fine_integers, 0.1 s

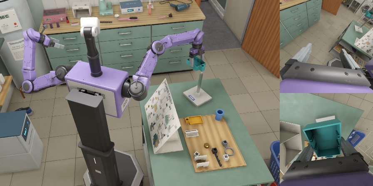R 582 -491 297, -12 -14 -98, 80 -60 -1, 83. L 316 452 419, 61 -50 -62, -57 -82 10, 94. Base. Camera -881 -658 1419, 65 28 -70, 36 -93 -3
58152,-49094,29737,27384,13647,-2536,8304,31611,45199,41880,24521,-7002,11411,9400,0,0,0

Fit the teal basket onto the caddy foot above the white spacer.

58141,-49083,29306,27379,13648,-2533,7305,31580,45216,41885,24518,-7001,11416,9400,9,0,2
